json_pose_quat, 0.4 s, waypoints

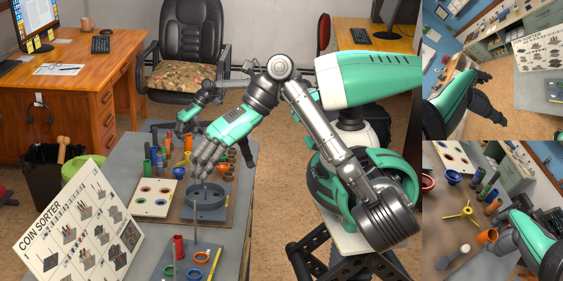R 430 -640 68, 0 0 -100, 94 34 0, 29, tips 15 25 124, 24 69 125, 6 67 125, -10 40 65, -21 39 59. L 425 331 481, 0 -1 -100, -96 -26 0, 96, tips 15 12 123, 21 -106 124, 4 -106 125, -13 -107 122, -28 -104 102. Base. Camera 548 1185 977, -10 -89 -45, -99 11 1
{"right": {"position": [0.430, -0.640, 0.068], "rotation": [0.001, -0.576, -0.817, 0.001], "gripper": 0.029, "thumb": [0.015, 0.025, 0.124], "index": [0.024, 0.069, 0.125], "middle": [0.006, 0.067, 0.125], "ring": [-0.010, 0.040, 0.065], "little": [-0.021, 0.039, 0.059]}, "left": {"position": [0.425, 0.331, 0.481], "rotation": [0.002, 0.795, -0.607, 0.003], "gripper": 0.096, "thumb": [0.015, 0.012, 0.123], "index": [0.021, -0.106, 0.124], "middle": [0.004, -0.106, 0.125], "ring": [-0.013, -0.107, 0.122], "little": [-0.028, -0.104, 0.102]}, "base": [0.000, 0.000, 0.000]}

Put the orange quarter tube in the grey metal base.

{"right": {"position": [0.430, -0.635, 0.088], "rotation": [0.000, -0.580, -0.814, 0.003], "gripper": 0.014, "thumb": [0.016, 0.039, 0.121], "index": [0.023, 0.061, 0.123], "middle": [0.006, 0.059, 0.123], "ring": [-0.010, 0.040, 0.061], "little": [-0.020, 0.039, 0.054]}, "left": {"position": [0.425, 0.331, 0.480], "rotation": [0.001, 0.792, -0.611, 0.000]}, "base": [0.000, -0.001, 0.001]}
